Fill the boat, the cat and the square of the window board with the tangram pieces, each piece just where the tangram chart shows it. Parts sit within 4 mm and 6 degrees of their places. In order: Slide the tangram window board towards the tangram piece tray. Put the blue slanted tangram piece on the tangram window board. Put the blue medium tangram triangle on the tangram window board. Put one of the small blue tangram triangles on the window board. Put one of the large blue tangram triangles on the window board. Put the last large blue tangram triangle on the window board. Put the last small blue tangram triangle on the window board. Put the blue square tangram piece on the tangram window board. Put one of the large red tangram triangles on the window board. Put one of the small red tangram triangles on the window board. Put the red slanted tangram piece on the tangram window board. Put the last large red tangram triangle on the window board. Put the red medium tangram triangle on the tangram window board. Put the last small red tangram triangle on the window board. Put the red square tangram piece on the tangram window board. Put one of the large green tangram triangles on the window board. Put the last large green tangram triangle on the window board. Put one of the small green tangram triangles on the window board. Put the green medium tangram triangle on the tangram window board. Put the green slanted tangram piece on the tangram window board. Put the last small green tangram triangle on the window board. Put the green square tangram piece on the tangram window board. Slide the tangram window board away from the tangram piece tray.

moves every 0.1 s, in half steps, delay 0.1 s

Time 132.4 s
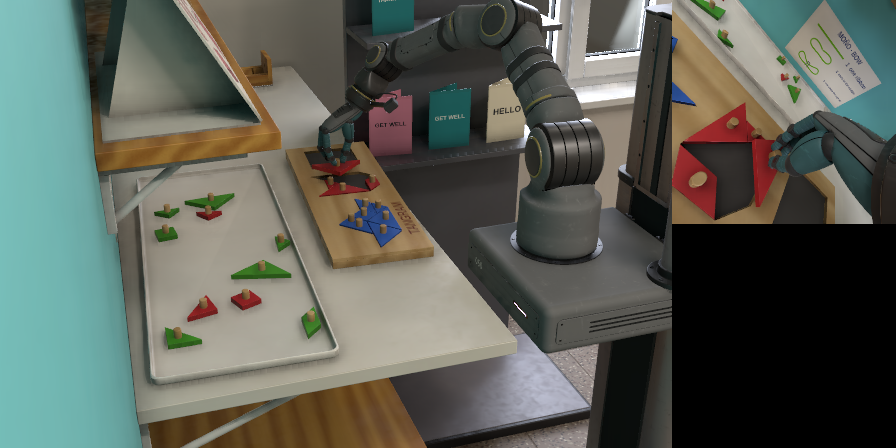C527 R497670668500600501403500477005t513530605i520548606m505547605e573594625

R496504497496498500500
R496508495494496501500
R496516495492496502500
R498518496
R499520498
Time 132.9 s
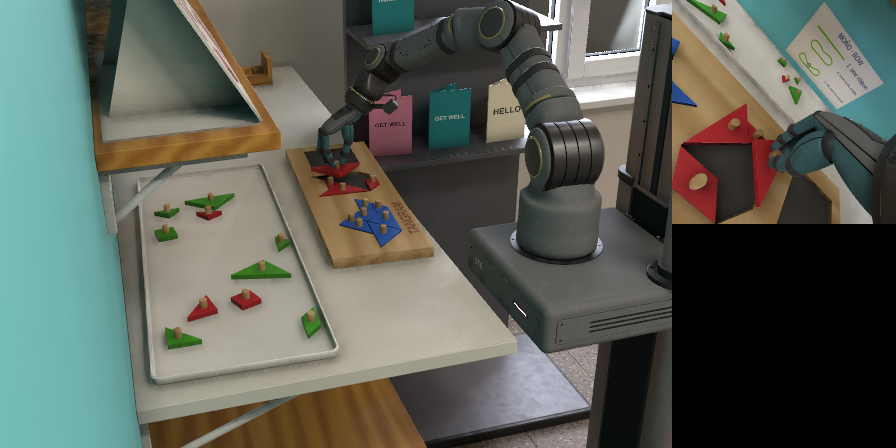C527 R497671667499600498403499476005t513530605i520548606m505547605e573596626

R500520500
R500518500
R498514501
R496510500502498499500
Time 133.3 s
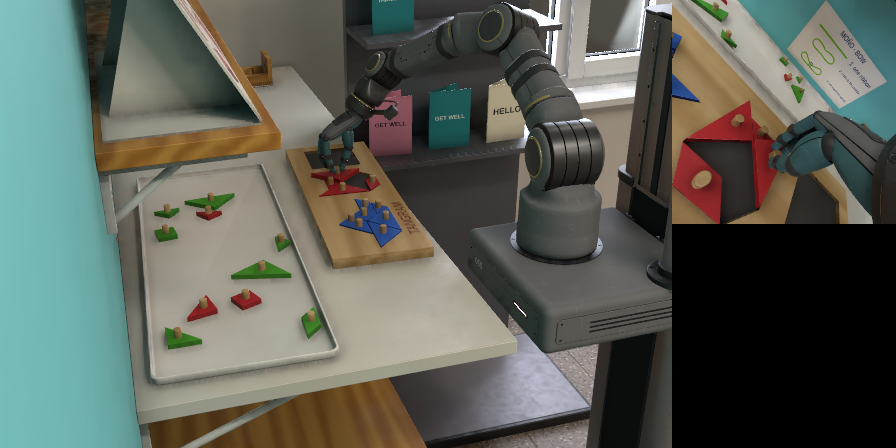C527 R497675667499600497403498475005t513530605i520548606m505547605e573598627

R494508501
R492504502502496499500
R495502503
R495500503500498500500
